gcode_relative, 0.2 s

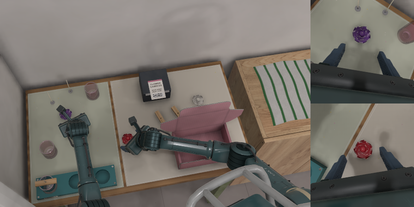R 552 135 40, 45 29 -85, 56 -83 2, 81. L 701 344 39, 60 14 -79, 22 -97 0, 80. Base. Camera 38 224 1353, 43 -16 -89, -30 -95 2

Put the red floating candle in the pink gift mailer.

T1 G91 G1 X-2.8 Y5.5 Z0.0 A0.0 B0.1 C0.4 S81.4
T2 G91 G1 X-4.8 Y6.2 Z0.2 A0.0 B-0.1 C0.5 S80.0
M100 (base) 0.7 0.5 -0.3
